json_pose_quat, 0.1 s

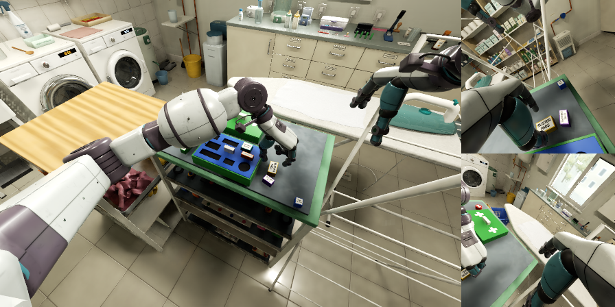R 606 -282 277, 0 0 -100, 100 0 0, 119, tips 21 -14 152, 30 130 154, 6 130 155. L 601 -89 76, 0 0 -100, 15 99 0, 31, tips 21 -23 153, 22 -94 155, 9 -54 93. Camera 193 11 575, 64 9 -77, 14 -99 0
{"right": {"position": [0.606, -0.282, 0.277], "rotation": [0.000, 0.707, 0.707, 0.000], "gripper": 0.119, "thumb": [0.021, -0.014, 0.152], "index": [0.030, 0.130, 0.154], "middle": [0.006, 0.130, 0.155]}, "left": {"position": [0.601, -0.089, 0.076], "rotation": [0.002, -0.075, -0.997, -0.001], "gripper": 0.031, "thumb": [0.021, -0.023, 0.153], "index": [0.022, -0.094, 0.155], "middle": [0.009, -0.054, 0.093]}}

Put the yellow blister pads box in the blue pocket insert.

{"left": {"position": [0.601, -0.088, 0.053], "rotation": [0.002, -0.084, -0.997, -0.001], "gripper": 0.024, "thumb": [0.022, -0.028, 0.153], "index": [0.023, -0.087, 0.155]}}
